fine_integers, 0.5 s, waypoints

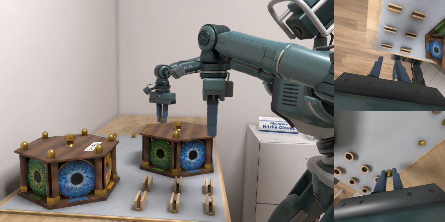R 534 -351 100, 0 0 -100, 83 -55 0, 17. L 386 288 207, 0 0 -100, -6 -100 0, 36. Base. Camera 467 1045 373, 3 -99 -17, -100 -4 1
53395,-35116,10042,27663,14864,56,1678,38592,28805,20653,-31365,923,23,3564,0,0,0

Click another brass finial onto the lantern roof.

50124,-27296,16446,27665,14872,0,0,38591,28816,20649,-31366,922,19,3564,-15,-23,-1
